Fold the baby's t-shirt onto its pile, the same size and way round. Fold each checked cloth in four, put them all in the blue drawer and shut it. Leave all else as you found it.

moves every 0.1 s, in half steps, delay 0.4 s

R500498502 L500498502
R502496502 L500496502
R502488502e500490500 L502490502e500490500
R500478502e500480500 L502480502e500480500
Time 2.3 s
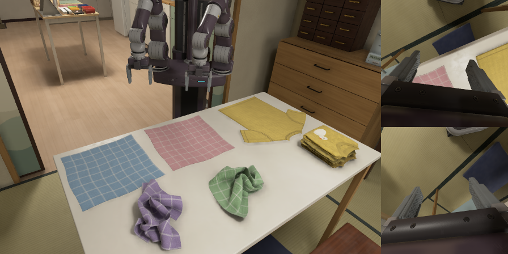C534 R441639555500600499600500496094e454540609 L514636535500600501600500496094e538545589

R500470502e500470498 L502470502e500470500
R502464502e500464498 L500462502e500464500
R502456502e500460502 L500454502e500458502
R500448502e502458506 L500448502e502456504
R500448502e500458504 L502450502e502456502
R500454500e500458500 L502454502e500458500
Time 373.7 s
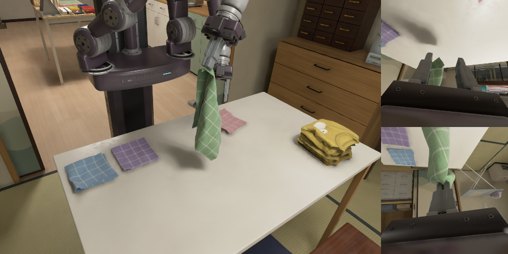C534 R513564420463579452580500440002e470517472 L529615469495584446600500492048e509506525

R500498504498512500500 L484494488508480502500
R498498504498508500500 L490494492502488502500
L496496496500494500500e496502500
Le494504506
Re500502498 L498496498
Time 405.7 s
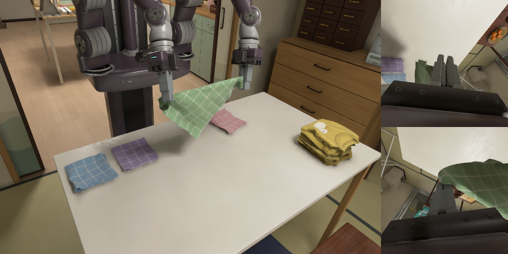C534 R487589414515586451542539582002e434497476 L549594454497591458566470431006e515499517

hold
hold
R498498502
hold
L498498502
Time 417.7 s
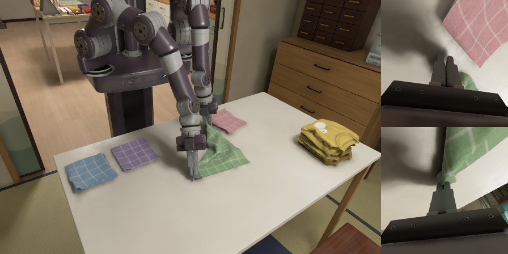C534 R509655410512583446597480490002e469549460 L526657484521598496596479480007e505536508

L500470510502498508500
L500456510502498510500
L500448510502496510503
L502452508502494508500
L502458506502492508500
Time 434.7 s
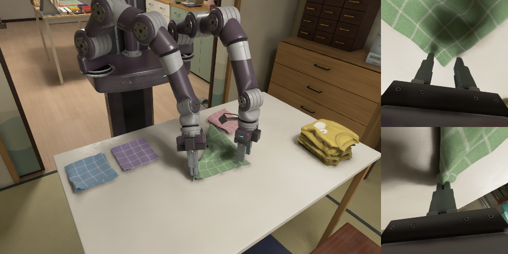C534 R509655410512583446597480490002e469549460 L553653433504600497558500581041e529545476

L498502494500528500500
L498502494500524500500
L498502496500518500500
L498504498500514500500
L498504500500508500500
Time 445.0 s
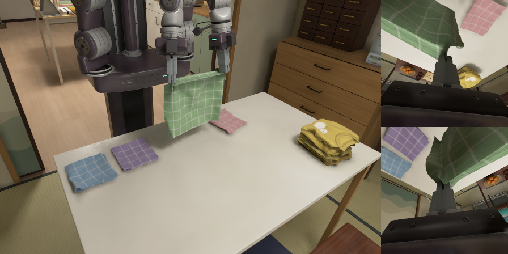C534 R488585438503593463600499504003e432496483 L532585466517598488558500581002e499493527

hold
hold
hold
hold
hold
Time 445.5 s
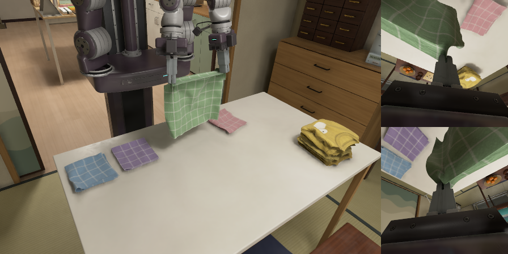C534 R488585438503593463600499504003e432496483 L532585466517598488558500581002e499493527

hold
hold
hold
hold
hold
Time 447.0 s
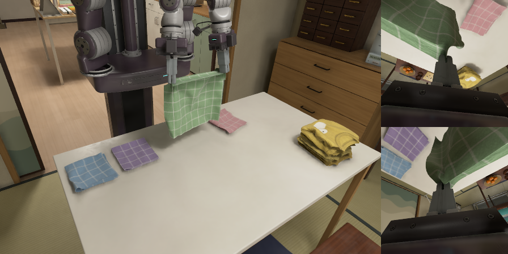C534 R488585438503593463600499504003e432496483 L532585466517598488558500581002e499493527

R464506548 L469502550500502496500
R457508558498498504500 L463504560
R455510562498496504500 L459508562500502496500
R457512558 L461510560
R461512552498498502500 L463510554502502498500
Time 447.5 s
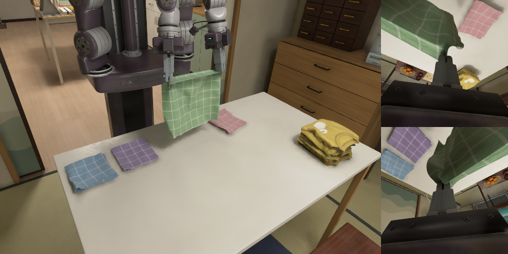C534 R485586444503592462600498505003e429495486 L528586472517598487559501581002e497492531

R470514540e490490508 L474512540502502498500e492504524
R480516526 L484514526e494504522
R492522508 L496518510500500500500
R500528494 L504526498
R506532484 L510532488
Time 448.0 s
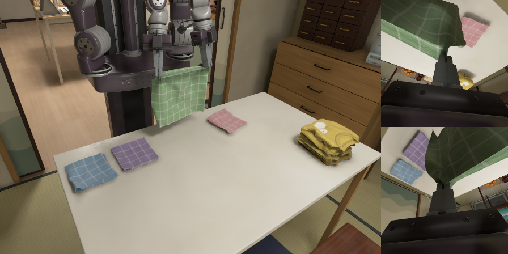C534 R475588460504592460600499508002e419493491 L518588487519597485561500580002e491491547

R510538480498500502500 L514538482
R512542478 L516540478
R512544474 L516542476
R514544472 L518542474
R516542468 L522542470500502498500
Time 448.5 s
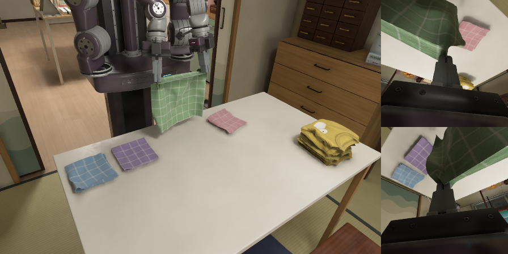C534 R475595460504592461600499507002e423494491 L518595488519597485561500579002e491492545

R520544462496500500500 L526544464500504498500
R524548458 L528548460500504500500
R526548454494500500500 L530548456500506500500
R528548452 L534548454500506498500
R528548452494498500500 L534548454500506498500
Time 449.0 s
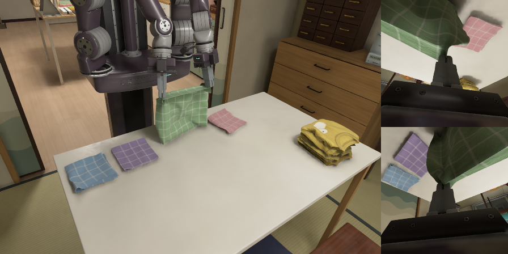C534 R479607453503592460600500507002e436498487 L522607480519597485562500579002e497494528

R526548452494498500500 L532546454498508498500
R524546454494500500500 L530544456498508498500
R524544458494500500500 L530542458500506498500
R522544460494500500500 L530544460500506498500
R522544460494500500500 L530544460500506498500
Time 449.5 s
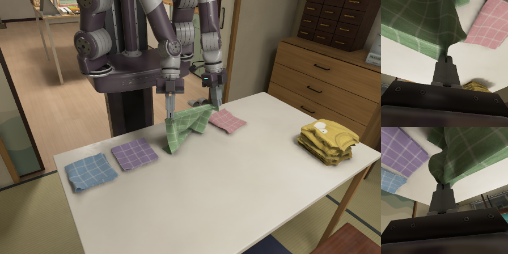C534 R488621439503590456600500508002e454510477 L531622466517597484567500574002e508505505

R522546458 L530544460500506498500
R522548456496500500500 L530546460500506498500
R522550456494500500500 L530548460502508498500
R524550458 L530548458502508498500
R522548458494500500500 L530546460502506500500
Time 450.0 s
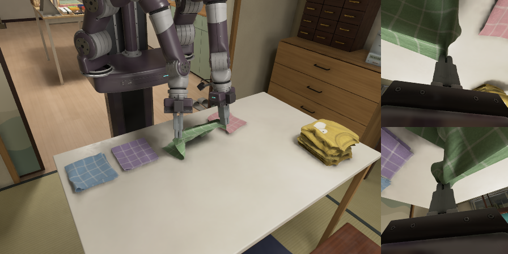C534 R496634428503588453600500507002e463522469 L538635455516597483571501571002e516517492

R520544460 L530544462500506500500
R518542464496498500500 L528540464500506498500
R516538466496500500500 L526536468502506498500
R512532470496500500500 L522532474502506500500
R508528476 L518526480500506498500
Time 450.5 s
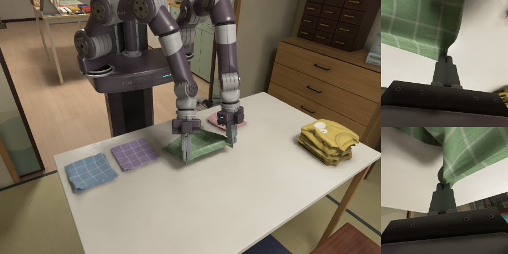C534 R502646417503587450600500507003e470534463 L545647445514598484575500567002e522528484

R504520484 L514518486500504498500
R500512490 L510510492
R498506494498500500500 L506506498
hold
L502500502
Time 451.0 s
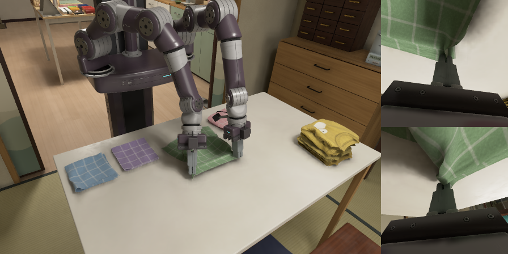C534 R507655410504586449600500508003e474545458 L550656437513598483578500563002e526540478

hold
R494502498498500502510 L502500502502502498511
R494502496
R496502496498500502514 L502500502500500498528
R498500498 L500500502500500500500
R498496498500500500505 L500498500500500500505
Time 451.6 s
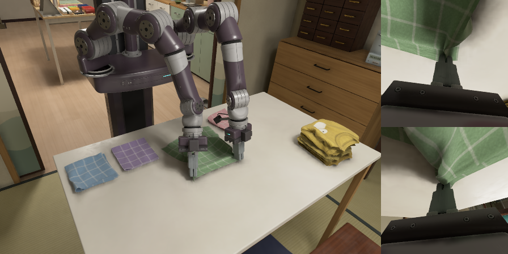C534 R508655409505585448600499508003e474547457 L550657436513598483578501563002e526542477

R498488496 L502488500
R498476494498496498503 L502476500500502500503
R496462492496492498500 L504462500
R496454492496490500500 L504452500
R498454494496490500500 L504452500
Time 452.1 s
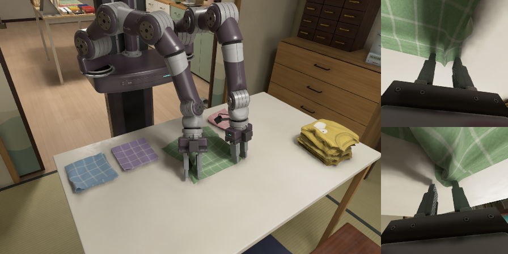C534 R507656408504585447600500508031e474547457 L551657436513598484578500562035e527542477

R498462496498488500503 L504458500500502500500
R496472500498486500500 L502466498
R496482502498484500500 L500474498
R496486506498480500500 L500478496
R494486510498478500500 L500480496502502500500
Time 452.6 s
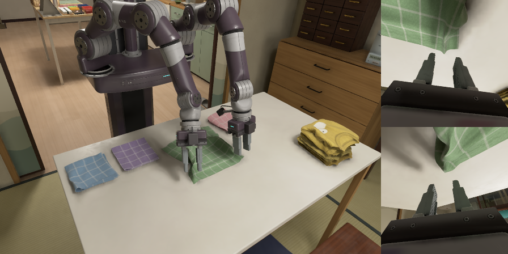C534 R507646406508583445599500515034e471539457 L552648436513598483579500562038e526535480

R492488514500474498500 L498480498
R490490516500470498500 L498480498
R488490520500468500500 L498482496
R488492522500468500500 L500482496
R488492524500466500500 L498484498
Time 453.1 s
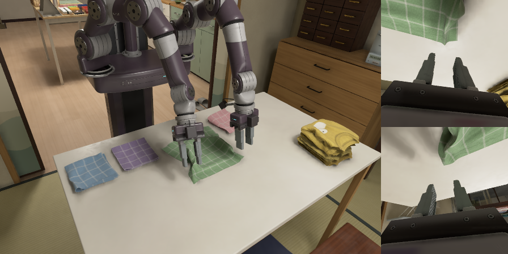C534 R506641407519582447594500534037e464534458 L553640435512598484580500560038e525530483

R486492526498464498500 L498484498500502500500
R486492530500464498500e442514523 L498486498e500498498
R482494530500466500503e440520527 L498486498e500496500
R482496522498472502500e464506514 L498488498502500500500e500498500
R484498520498476502500e492486494 L498490498e500502498
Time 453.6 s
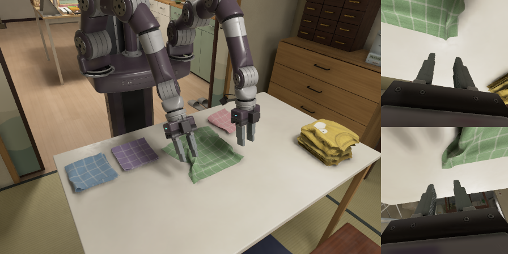C534 R504639412534582454581500559037e455533461 L553636434512598484580500560038e524528484

R490496524500476500500e506474484 L498490496e500500500
R488496530502476500500e506474482 L496490498e500500500
R484494534502472500500 L496488498500502502500e498498502
R482494536500472498500 L496486498
R482492534500476498500 L496486498
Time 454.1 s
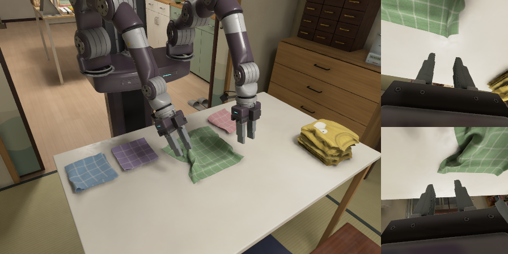C534 R500637418546581464561501580040e444534465 L553633433512598485581499559038e524527484

R482490532500480500500 L494486498502500500500
R482492530500482500500 L494486496
R484492530500486500500 L494486498
R484490530500492500500 L496486498500502500500
R484490530 L494484498
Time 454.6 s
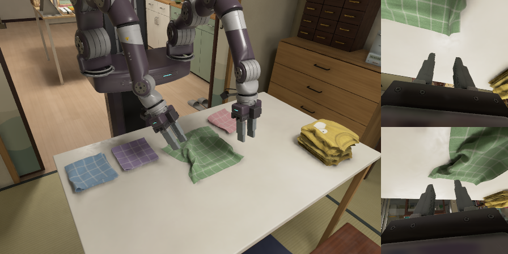C534 R496636427554581477540500592040e443527462 L552630432511598485581500559038e523526485

R486488532502500504500 L492484498
R490486538502504508500 L490484496502502502500
R494488544504506510500 L488484496
R496488548504506512500 L486484496
R499486550506506514500 L484484494500502500500
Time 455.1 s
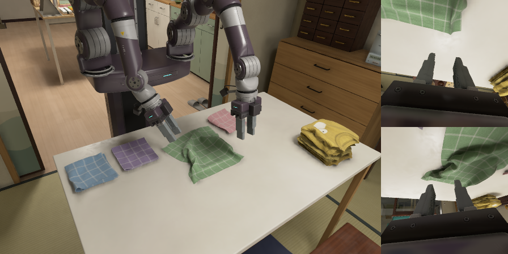C534 R492633435556581482530500595040e439523465 L551627431511598486582500558038e522524485

R501486552506508516500 L484484494
R501486550506508516500 L484486494502502502500
R504484548508510516500 L482486494
R506486544508510516500 L482486494502502502500
R506486538508510516500 L484486494
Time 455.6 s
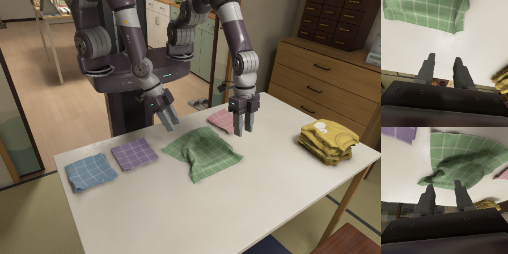C534 R491630446546587482535500594040e438518475 L548623429510599487582500557038e519523485

R508486532508510514500 L484488494
R508486526506512512500 L482488494502500500500
R508484522506514512500 L482486492
R508482520508518512500 L480486492502502502500
R508480520510522512500 L480488494
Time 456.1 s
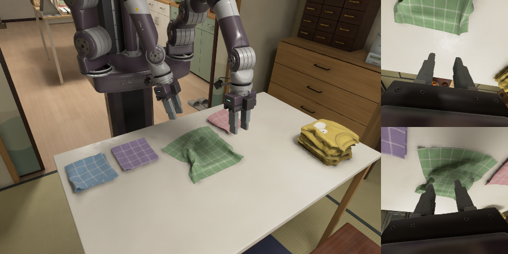C534 R493625459529594485545500589040e444510481 L543619427508599488583500555038e516521485

R508478520510524512500 L480490494502502502500
R508478520510524512500 L478488492
R508478518510526512500 L478488492502500502500
R508478516510526512500 L478488494
R508480516510524510500 L480490494502500502500
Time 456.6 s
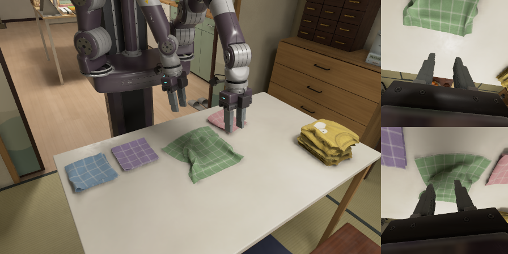C534 R495621464517598488557500582040e447508482 L538617425507599490584500555038e514521484

R506482514508522508500 L482490494
R504484512508520506500 L484490494502502500500
R504486510508518504500 L486492496
R504490506504512502500 L490496498
R502492504502508502500 L494496500
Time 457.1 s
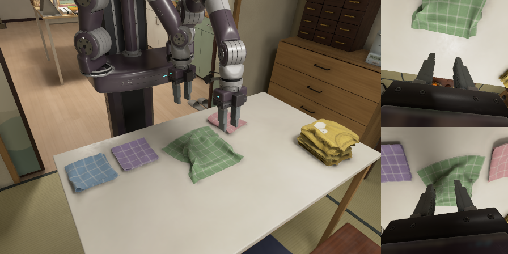C534 R497616469504600495575500566040e449507483 L533614423506599492584500554038e512521484

R500496504502504502500
hold
hold
hold
R498506502e500508500 L498506502e502510498
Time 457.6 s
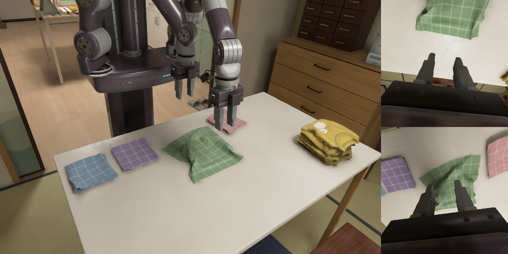C534 R499613471500600500584500554040e450507483 L530612421506600493584499554038e510521483

R498520502e500522500 L498522502e502526498
R498536500e500538500 L498536502e502540498
R500548500e502546498 L498546500e502548496
R500552502e506548498 L498550500e502550496
R498550502e504546498 L498550502e502548496
R498542502e500542500 L498540502e502544498
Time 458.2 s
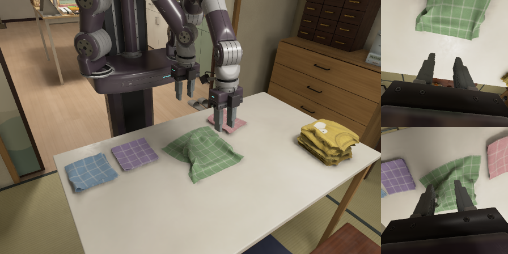C534 R499615471500600500584500554040e451509483 L530615422505600493584499554038e510523483

R498538502e498542500 L498538502e502542500
R498536502e498540500 L498536502e502542500
R498526500e494534500 L498526502e500538502
Re494516500
hold
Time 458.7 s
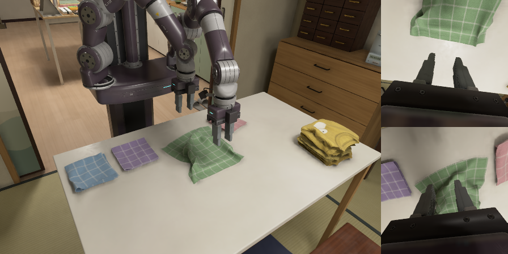C534 R499628471500600500584500554040e452522483 L530628421505600493584499554038e510536482

hold
hold
L500500500
L500500500
R500506502500498500500 L500506502500500502500
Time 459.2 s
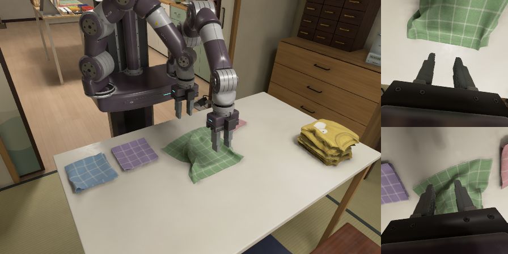C534 R499634471500600500584500554040e450528483 L530634422506600492584499554038e510542483

R500516502500496500500 L500514506502498502500
R502528500500492500500 L502526508
R504538500500490498500 L504534508502496502500
R506546500500486498500 L504542510504496504500
R506550500500486500500 L504546512504496504500
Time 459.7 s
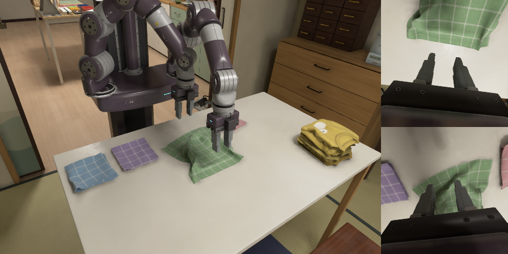C534 R499635471500600500584500555040e452529483 L530635422505600493584500554038e510543482

R506548500500486498500 L504548512504496502500
R504548500498488498500 L504546512504496502500
R502540500498492498500 L500540508504498502500
R500532502500494500500 L500532504502498502500
R498526502 L500526504
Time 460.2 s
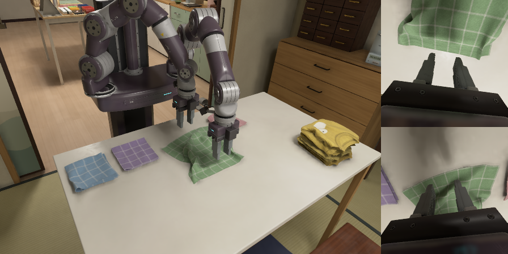C534 R501646470499600501578500563040e458535481 L531645424502600496583500556038e513548480

R500520502 L498522504502500502500
R500516500 L498518502
R498512500 L500516500
R498510502 L498512502
R498506502 L498508502500500500500
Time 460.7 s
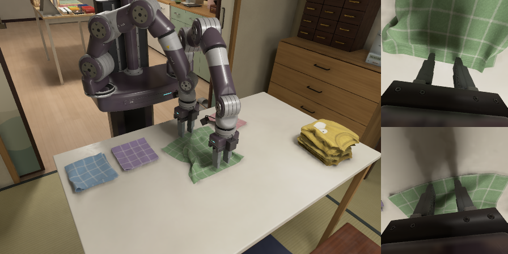C534 R501657470500600500573500569040e464541480 L532656425501600499581500558038e515554476

hold
hold
R498506500500500500493 L498504502500500500495
hold
hold
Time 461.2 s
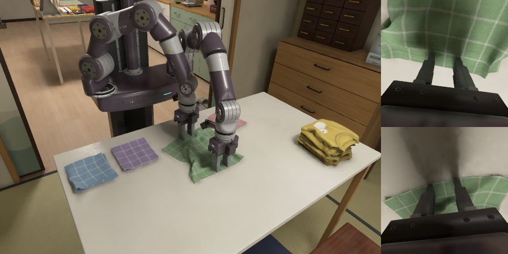C534 R502659470500600500573500568040e465543479 L532659425500600500581500558038e515557475

hold
R496506502500500500494 L498504502502500502493
hold
L500504502500500500500
hold
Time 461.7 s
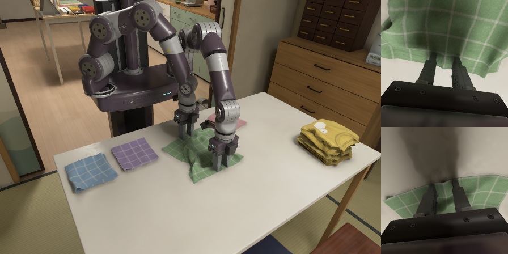C534 R502659470501600500573500568034e465543479 L532659425500600500581500558034e515557475

R496506502500500502493 L498504502500500500494
hold
hold
hold
R496506500500500500494 L498504502500500500494
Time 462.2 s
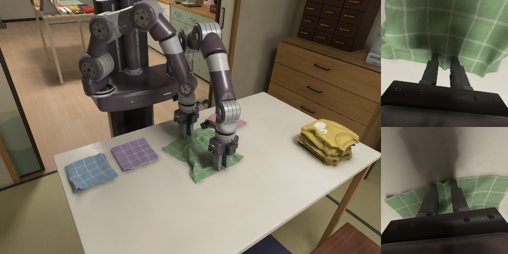C534 R502659470501600500573500568021e465543479 L532659425500600500581500558021e515557475

hold
hold
hold
R496506502500500500495 L498504502500500500494
hold
R496506502500500502497
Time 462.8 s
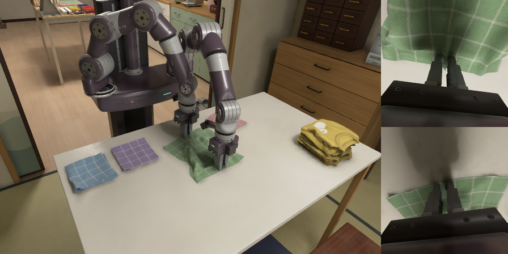C534 R502659470501600500573500568015e465543479 L532659425500600500581500558015e515557475

hold
R496506500500500500497 L498504502502500500497
hold
R496506500500500500504 L498504502500500502504
hold
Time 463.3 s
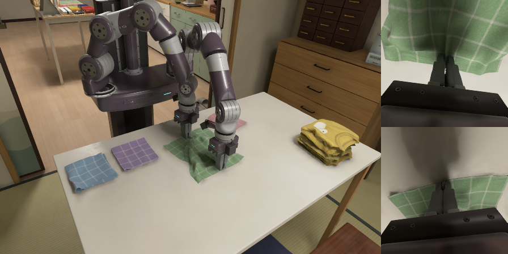C534 R502659470500600500573500568005e465543479 L532659425500600500581500558008e515557475

L498504502500500500497
hold
L498504502500500500504
hold
R498498500500500500500 L498498500
